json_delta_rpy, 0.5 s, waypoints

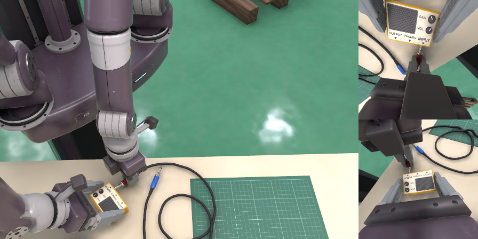R 286 -176 34, 12 73 -67, 99 -15 1, 79. L 273 -95 20, 0 1 -100, -99 15 0, 12. Base. Camera 634 -313 749, -42 46 -78, 73 68 0

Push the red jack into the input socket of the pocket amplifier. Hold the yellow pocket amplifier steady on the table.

{"right": {"position": {"x": 0.0, "y": 0.1, "z": -7.4}, "rotation": {"roll": -0.9, "pitch": 0.1, "yaw": 0.0}, "grip": 0.74}, "left": {"position": {"x": -3.9, "y": -24.9, "z": 0.2}, "rotation": {"roll": -0.1, "pitch": 0.2, "yaw": 0.3}, "grip": 0.00}, "base": {"forward": 0.1, "left": 0.0, "turn_left": 0.0}}
